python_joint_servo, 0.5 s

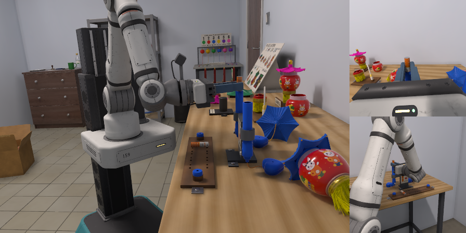R joints 10 23 124 109 81 -148, 591 118 174, 51 86 5, 86 -51 0, 13. Torso joints 327. Base. Camera 1090 -415 287, -81 53 -25, 56 82 -6
arm.servo_j([0.175, 0.393, 2.164, 1.900, 1.414, -2.588])
arm.gripper.move(0.013)
torso.move(0.327)
base.move(0.000, 0.000, 0.000)

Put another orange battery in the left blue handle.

arm.servo_j([0.177, 0.396, 2.165, 1.902, 1.422, -2.594])
arm.gripper.move(0.028)
